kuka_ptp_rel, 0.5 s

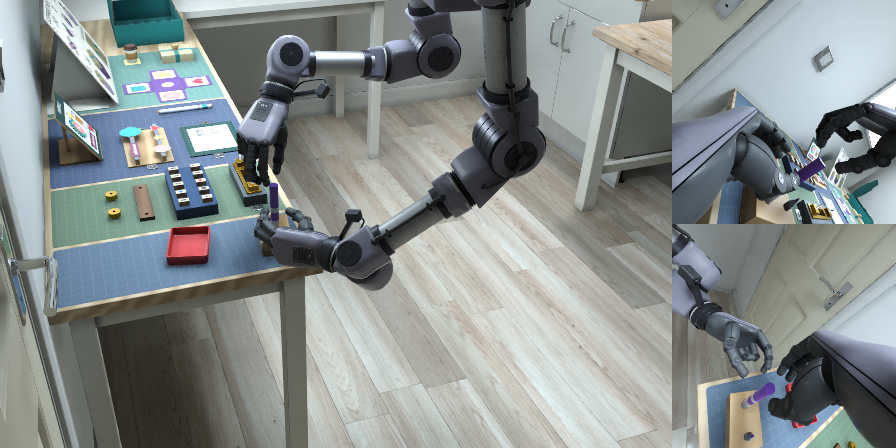R joints -22 2 117 -149 71 127, 303 -86 171, 0 0 -100, 64 77 0, 33, tips 15 23 125, 23 71 125, 5 71 126, -11 40 66, -27 38 59. L joints -19 -6 75 115 -53 -45, 296 -32 110, 14 -99 0, -99 -14 0, 30, tips 15 -24 125, 22 -69 125, 5 -69 125, -11 -40 66, -27 -38 60. Torso joints 707. Base. Camera 444 1184 854, -18 -83 -53, -98 21 1

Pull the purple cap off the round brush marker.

R: PTP_REL {A1 -1.11, A2 -0.63, A3 0.18, A4 -0.30, A5 -0.66, A6 -0.72}
R: GRIP(32.9)
L: PTP_REL {A1 7.02, A2 -3.04, A3 -15.97, A4 3.77, A5 -2.44, A6 -10.58}
L: GRIP(29.6)
